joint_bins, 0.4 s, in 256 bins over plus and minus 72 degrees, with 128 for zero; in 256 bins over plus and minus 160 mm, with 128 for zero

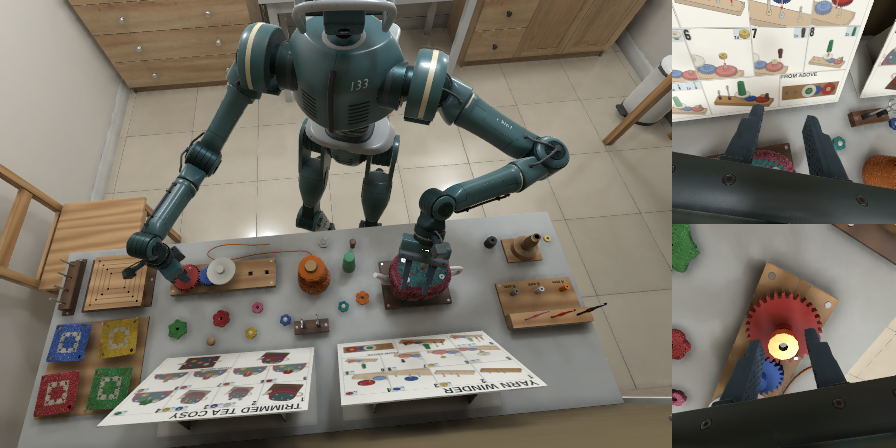R joints 48 25 -19 58 31 -102 -148, 569 -355 77, -1 0 -100, -51 -86 0, 41. L joints 53 73 -58 129 -139 68 60, 485 294 231, 71 1 -71, 1 -100 -1, 40. Torso joints 446. Base. Camera 756 190 1052, -42 -13 -90, -26 96 -2

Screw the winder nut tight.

129 129 126 128 130 129 116 95 128 128 128 128 128 128 128 92 128 128 128 128
